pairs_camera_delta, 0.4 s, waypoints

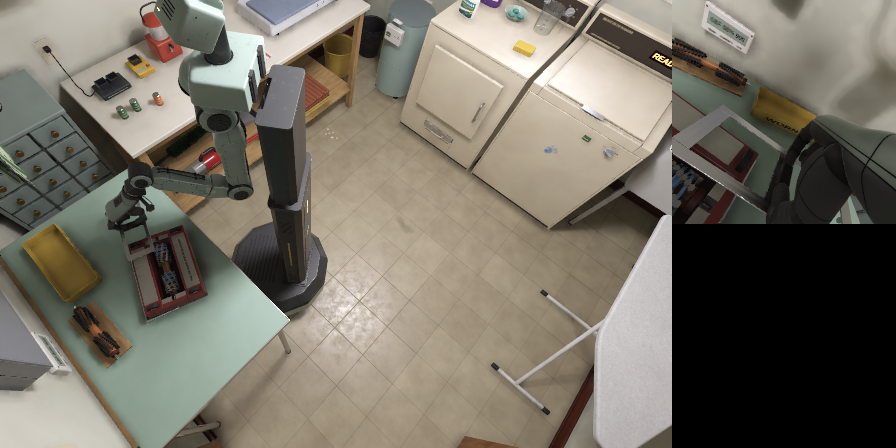R -770 3 1346, -9 45 89, -89 36 -27, 16, tips 22 32 129, 24 79 131, 8 54 75, -13 51 68. Base. Camera 1359, 6 -45 -89

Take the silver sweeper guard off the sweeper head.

position x=-79 y=-81 z=+36 rotation rx=+0.5 ry=-0.1 rz=+0.2 grip=-15 thumb thumb_x=+0 thumb_y=+8 thumb_z=-3 index index_x=+1 index_y=-9 index_z=-4 middle middle_x=+0 middle_y=-1 middle_z=+1 ring ring_x=+0 ring_y=-1 ring_z=+1 | base forward=+0 left=+0 turn_left=+0.0
